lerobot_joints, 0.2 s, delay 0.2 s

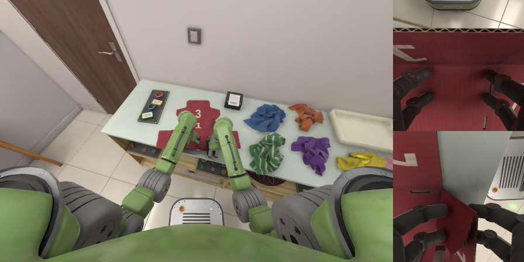R joints -13 -22 52 76 56 -132 -116, 427 -84 36, 0 14 -99, -100 2 0, 21, tips 18 -20 131, 18 17 130, -18 17 130, -18 -25 131. L joints -21 -6 48 59 44 -124 -27, 481 44 16, 1 -1 -100, 2 100 -1, 70, tips 18 43 145, 18 -43 145, -18 -43 145, -18 43 145. Torso joints 730. Base. Head 0 57. Camera 99 0 763, 54 0 -84, 0 -100 0
{"right_j1.pos": -12.8, "right_j2.pos": -22.0, "right_j3.pos": 52.3, "right_j4.pos": 76.0, "right_j5.pos": 56.2, "right_j6.pos": -131.6, "right_j7.pos": -116.0, "right_grip.pos": 17, "right_thumb_x.pos": 18.4, "right_thumb_y.pos": -19.9, "right_thumb_z.pos": 130.8, "right_index_x.pos": 18.4, "right_index_y.pos": 17.0, "right_index_z.pos": 130.3, "right_middle_x.pos": -18.4, "right_middle_y.pos": 17.1, "right_middle_z.pos": 130.5, "right_ring_x.pos": -18.4, "right_ring_y.pos": -25.5, "right_ring_z.pos": 130.7, "left_j1.pos": -20.9, "left_j2.pos": -6.1, "left_j3.pos": 47.7, "left_j4.pos": 58.9, "left_j5.pos": 43.7, "left_j6.pos": -124.5, "left_j7.pos": -26.9, "left_grip.pos": 56, "left_thumb_x.pos": 18.2, "left_thumb_y.pos": 42.8, "left_thumb_z.pos": 145.1, "left_index_x.pos": 18.4, "left_index_y.pos": -43.4, "left_index_z.pos": 145.4, "left_middle_x.pos": -18.4, "left_middle_y.pos": -43.3, "left_middle_z.pos": 144.8, "left_ring_x.pos": -18.4, "left_ring_y.pos": 43.3, "left_ring_z.pos": 145.1, "t1.pos": 730.0, "forward.pos": 0.0, "left.pos": 0.0, "turn_left.pos": 0.0, "pan.pos": 0.1, "tilt.pos": 57.3}

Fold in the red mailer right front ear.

{"right_j1.pos": -13.8, "right_j2.pos": -22.0, "right_j3.pos": 52.4, "right_j4.pos": 75.8, "right_j5.pos": 56.2, "right_j6.pos": -131.4, "right_j7.pos": -115.1, "right_grip.pos": 10, "right_thumb_x.pos": 18.4, "right_thumb_y.pos": -20.4, "right_thumb_z.pos": 131.0, "right_index_x.pos": 18.4, "right_index_y.pos": 9.2, "right_index_z.pos": 130.3, "right_middle_x.pos": -18.4, "right_middle_y.pos": 14.6, "right_middle_z.pos": 129.7, "right_ring_x.pos": -18.4, "right_ring_y.pos": -24.7, "right_ring_z.pos": 130.3, "left_j1.pos": -21.0, "left_j2.pos": -5.7, "left_j3.pos": 46.5, "left_j4.pos": 58.5, "left_j5.pos": 42.9, "left_j6.pos": -123.2, "left_j7.pos": -27.6, "left_grip.pos": 56, "left_thumb_x.pos": 18.1, "left_thumb_y.pos": 42.8, "left_thumb_z.pos": 145.2, "left_index_x.pos": 18.4, "left_index_y.pos": -44.1, "left_index_z.pos": 147.0, "left_middle_x.pos": -18.4, "left_middle_y.pos": -43.4, "left_middle_z.pos": 144.7, "left_ring_x.pos": -18.4, "left_ring_y.pos": 38.6, "left_ring_z.pos": 146.5, "t1.pos": 729.3, "forward.pos": 0.0, "left.pos": 0.0, "turn_left.pos": 0.0, "pan.pos": 0.0, "tilt.pos": 57.4}
